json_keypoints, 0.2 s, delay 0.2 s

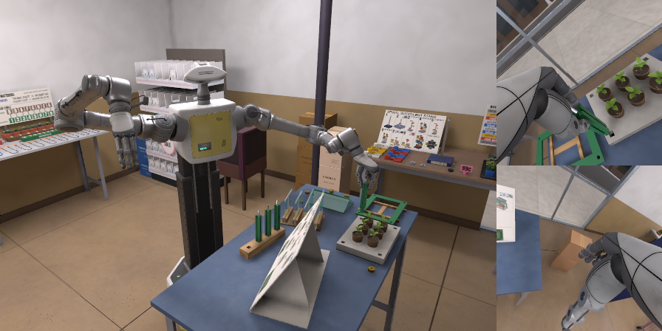R 521 -454 482, 0 0 -100, 98 -20 0, 104, tips 9 -10 133, 25 112 135, 6 113 135, -11 113 131. L 677 494 200, 0 0 -100, -92 -40 0, 6, tips 16 -34 134, 17 -65 136, 7 -48 68, -11 -45 60. Base. Camera 1591 -632 851, -81 46 -37, 50 86 -2
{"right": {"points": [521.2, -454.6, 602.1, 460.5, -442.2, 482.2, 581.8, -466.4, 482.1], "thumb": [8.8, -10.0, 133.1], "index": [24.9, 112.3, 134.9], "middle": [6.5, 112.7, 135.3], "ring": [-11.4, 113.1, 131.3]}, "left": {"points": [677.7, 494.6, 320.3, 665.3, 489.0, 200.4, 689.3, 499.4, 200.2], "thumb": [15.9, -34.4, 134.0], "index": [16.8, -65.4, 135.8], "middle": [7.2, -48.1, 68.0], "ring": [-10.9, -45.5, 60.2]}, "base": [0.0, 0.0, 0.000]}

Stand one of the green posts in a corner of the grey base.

{"right": {"points": [520.8, -455.2, 602.1, 460.2, -442.6, 482.1, 581.4, -466.8, 482.0], "thumb": [8.8, -9.9, 133.1], "middle": [6.5, 112.7, 135.4]}, "left": {"points": [676.9, 494.4, 301.9, 667.8, 491.0, 181.9, 686.2, 499.0, 181.9], "thumb": [16.9, -45.6, 131.0], "index": [18.4, -54.4, 132.5], "middle": [7.1, -47.6, 68.7], "ring": [-10.9, -45.1, 60.4]}}
